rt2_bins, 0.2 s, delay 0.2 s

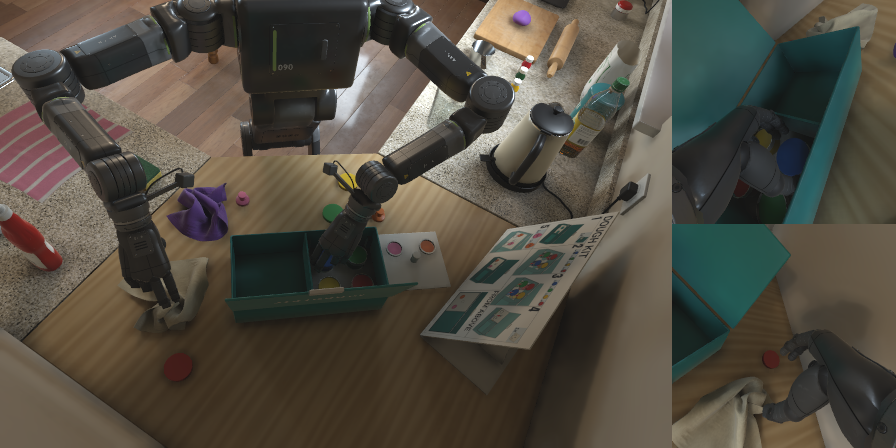R 533 -345 182, 1 1 -100, 98 18 1, 74, tips 15 2 125, 24 91 126, 6 91 125, -10 40 66, -21 39 60. L 471 -3 73, -6 -6 -100, -70 71 0, 62, tips 15 -8 125, 23 -85 125, 6 -86 126, -10 -41 66, -22 -40 59. Base. Camera 926 -199 988, -49 22 -85, 22 97 12

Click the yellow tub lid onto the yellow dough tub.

0 128 128 128 128 128 128 58 128 128 128 128 128 128 128 128 128 128 128 128 128 128 128 128 128 147 128 128 128 91 128 128 128 128 128 128 128 128 128 128 128 128 128 128 128 128 128 128
